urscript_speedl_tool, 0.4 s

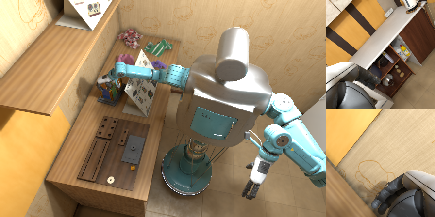R -308 1028 860, -7 100 6, -99 -8 10, 17, tips 15 31 124, 24 63 126, 7 63 126. L 383 798 233, 0 100 0, 33 0 94, 96, tips 15 12 123, 21 -106 124, 4 -106 125. Base. Camera 1271, 5 82 58, 100 -7 0

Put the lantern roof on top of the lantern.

speedl(in_tool([0.020, -0.057, 0.039, 0.14, 0.08, 0.02]), a=5) # right
rq_move(207) # right
set_thumb([0.000, 0.000, 0.000]) # right
set_index([0.000, 0.000, 0.000]) # right
set_middle([0.000, 0.000, 0.000]) # right
speedl(in_tool([0.000, 0.000, 0.000, 0.00, 0.00, 0.00]), a=5) # left
rq_move(0) # left
set_thumb([0.000, 0.000, 0.000]) # left
set_index([0.000, 0.000, 0.000]) # left
set_middle([0.000, 0.000, 0.000]) # left
set_base([0.000, 0.000, 0.000])
